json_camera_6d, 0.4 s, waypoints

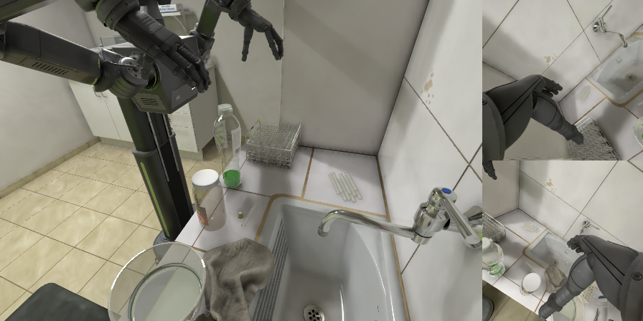R -121 -145 421, 6 68 73, 95 19 -25, 81, tips 13 -24 95, 18 103 95, 3 104 97, -11 103 94, -24 97 78. L 54 -286 628, 12 84 53, -90 -13 41, 81, tips 13 10 103, 18 -89 104, 3 -90 105, -11 -90 102, -24 -88 86. Camera 1396, -6 -83 -56
{"right": {"position": [-0.121, -0.145, 0.421], "rotation": [0.308, -0.710, 0.633, 0.950, 0.190, -0.248], "gripper": 0.081, "thumb": [0.013, -0.024, 0.095], "index": [0.018, 0.103, 0.095], "middle": [0.003, 0.104, 0.097], "ring": [-0.011, 0.103, 0.094], "little": [-0.024, 0.097, 0.078]}, "left": {"position": [0.054, -0.286, 0.628], "rotation": [-0.416, 0.528, -0.740, -0.902, -0.134, 0.411], "gripper": 0.081, "thumb": [0.013, 0.010, 0.103], "index": [0.018, -0.089, 0.104], "middle": [0.003, -0.090, 0.105], "ring": [-0.011, -0.090, 0.102], "little": [-0.024, -0.088, 0.086]}}

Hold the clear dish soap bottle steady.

{"right": {"position": [-0.083, -0.110, 0.522], "rotation": [0.226, -0.939, 0.259, 0.974, 0.212, -0.081], "gripper": 0.081, "thumb": [0.013, -0.024, 0.095], "index": [0.018, 0.102, 0.095], "middle": [0.003, 0.103, 0.098], "ring": [-0.011, 0.104, 0.094], "little": [-0.024, 0.100, 0.076]}, "left": {"position": [-0.051, -0.204, 0.631], "rotation": [-0.545, 0.494, -0.677, -0.810, -0.102, 0.578], "gripper": 0.081, "thumb": [0.013, 0.010, 0.103], "index": [0.018, -0.089, 0.104], "middle": [0.003, -0.090, 0.105], "ring": [-0.011, -0.090, 0.102], "little": [-0.024, -0.088, 0.086]}}
